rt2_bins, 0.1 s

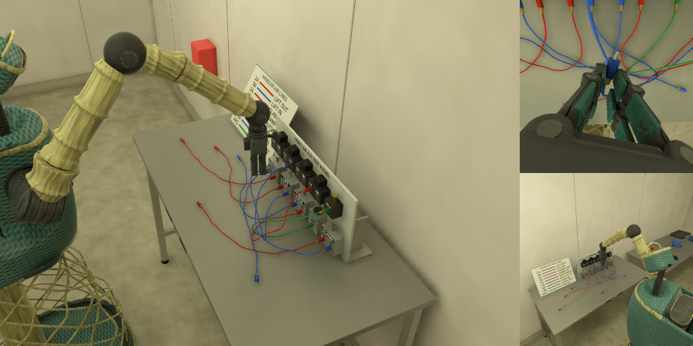R 788 -312 235, 0 -2 -100, -44 -90 1, 14. Base. Camera 4 -1569 1368, 42 67 -61, 85 -53 0

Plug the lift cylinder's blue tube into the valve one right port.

0 137 145 127 127 128 140 255 128 128 128
